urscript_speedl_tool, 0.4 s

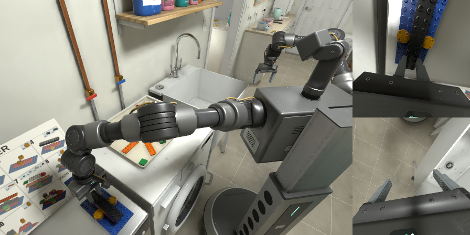R 611 592 1141, 0 100 0, -99 0 -15, 110. L -282 677 353, -1 100 0, -56 0 -83, 25. Base. Camera 733, 2 63 77, 100 -3 0

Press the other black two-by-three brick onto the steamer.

speedl(in_tool([0.000, 0.000, 0.000, 0.00, 0.00, 0.00]), a=5) # right
rq_move(0) # right
speedl(in_tool([0.000, 0.000, -0.027, 0.00, 0.00, 0.00]), a=5) # left
rq_move(163) # left
set_base([0.000, 0.000, 0.000])
